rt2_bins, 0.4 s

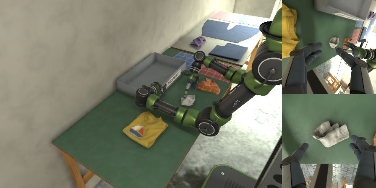R 508 -156 87, 1 9 -100, 0 -100 -9, 110, tips 0 -64 145, 12 63 147, -12 63 147. L 582 74 183, 2 -67 -74, -1 -74 67, 35, tips 0 27 146, 12 -26 146, -12 -25 147. Base. Camera 53 947 1004, 49 -61 -62, -80 -59 -4

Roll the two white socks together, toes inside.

0 129 130 136 117 124 86 33 128 128 128 128 128 128 128 128 128 128 128 128 128 128 128 184 128 128 128 128 128 128 128 128 128 128 128 128
